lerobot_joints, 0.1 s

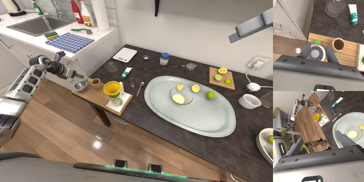R joints 68 64 -29 112 -58 90 10, 374 -197 471, 12 73 -68, 74 -52 -42, 110. L joints 25 45 -8 72 -119 67 -31, 552 439 117, 52 -20 -83, -36 -93 0, 50. Torso joints 450. Base. Head 6 52. Camera 115 8 566, 61 7 -79, 11 -99 0
{"right_j1.pos": 68.5, "right_j2.pos": 64.0, "right_j3.pos": -29.0, "right_j4.pos": 111.8, "right_j5.pos": -57.7, "right_j6.pos": 90.2, "right_j7.pos": 9.9, "right_grip.pos": 100, "left_j1.pos": 25.5, "left_j2.pos": 44.9, "left_j3.pos": -8.0, "left_j4.pos": 71.6, "left_j5.pos": -119.1, "left_j6.pos": 67.0, "left_j7.pos": -30.7, "left_grip.pos": 45, "t1.pos": 449.9, "forward.pos": 0.0, "left.pos": 0.0, "turn_left.pos": 0.0, "pan.pos": 6.1, "tilt.pos": 52.1}

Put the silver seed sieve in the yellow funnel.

{"right_j1.pos": 68.5, "right_j2.pos": 64.0, "right_j3.pos": -29.0, "right_j4.pos": 111.8, "right_j5.pos": -57.8, "right_j6.pos": 90.2, "right_j7.pos": 9.9, "right_grip.pos": 100, "left_j1.pos": 26.2, "left_j2.pos": 44.1, "left_j3.pos": -8.7, "left_j4.pos": 69.9, "left_j5.pos": -119.3, "left_j6.pos": 66.1, "left_j7.pos": -31.6, "left_grip.pos": 45, "t1.pos": 449.9, "forward.pos": 0.0, "left.pos": 0.0, "turn_left.pos": 0.0, "pan.pos": 6.1, "tilt.pos": 52.1}
